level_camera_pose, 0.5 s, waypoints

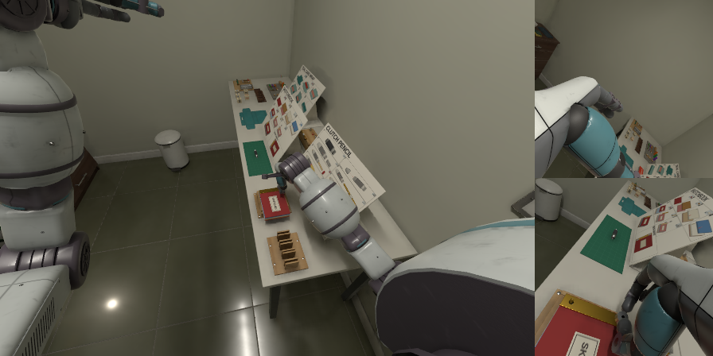R 59 678 603, -1 100 0, -6 0 100, 5, tips 24 38 133, 27 72 136, 9 55 80. L -276 57 550, 59 30 75, 79 -4 -61, 119, tips 21 14 152, 30 -130 154, 6 -130 154. Base. Head -22 46. Camera 748, 0 72 69, 100 0 0
R515669401499600500494500600005t500500500i500500500m500500500 L431514387559530575579496439119t500500500i500500500m500500500 B500500500 E500500

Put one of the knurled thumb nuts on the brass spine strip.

R515670401499600500494500600008t500498500i500502500 L431514388
